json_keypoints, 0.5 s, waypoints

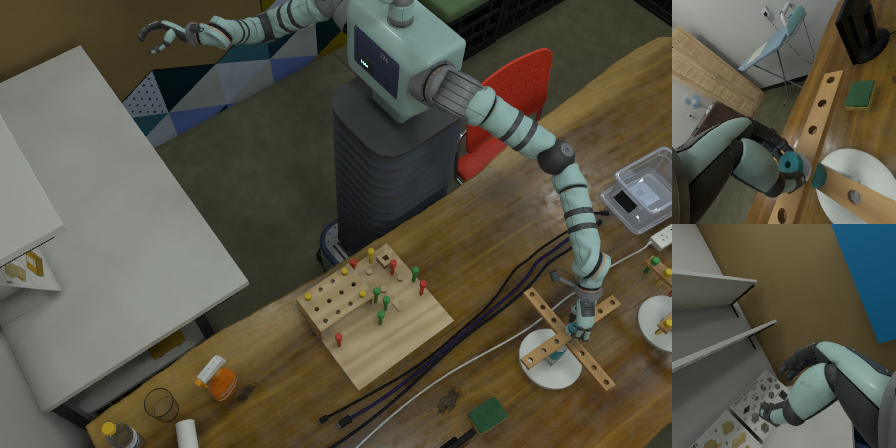R 523 -427 580, 97 -4 -22, -1 -99 15, 42, tips 13 12 104, 18 67 105, 3 67 105. L 42 807 248, -1 -1 -100, -54 -84 2, 24, tips 14 -21 104, 18 -57 105, 3 -57 105. Base. Camera 849 931 1809, -28 -42 -87, -80 60 -3
{"right": {"points": [406.6, -422.6, 606.8, 523.7, -396.7, 575.2, 523.3, -458.1, 584.6], "thumb": [12.8, 12.1, 104.3], "index": [17.5, 66.5, 105.1], "middle": [3.5, 67.2, 104.8]}, "left": {"points": [43.8, 808.0, 367.6, 30.3, 788.4, 248.0, 54.0, 825.1, 247.3], "thumb": [14.3, -20.6, 104.1], "index": [18.2, -56.9, 105.3], "middle": [3.0, -57.1, 105.0]}, "base": [0.0, 0.0, 0.000]}

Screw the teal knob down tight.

{"right": {"points": [407.5, -421.1, 607.0, 524.5, -395.1, 575.2, 524.2, -456.8, 584.8], "index": [17.5, 66.3, 105.0], "middle": [3.4, 67.0, 104.7]}, "left": {"points": [43.0, 810.1, 367.4, 30.2, 802.4, 247.4, 55.5, 816.7, 247.4], "thumb": [12.3, -26.7, 102.4], "index": [17.8, -52.0, 104.3], "middle": [3.5, -55.5, 104.1]}, "base": [0.0, 0.1, 0.000]}
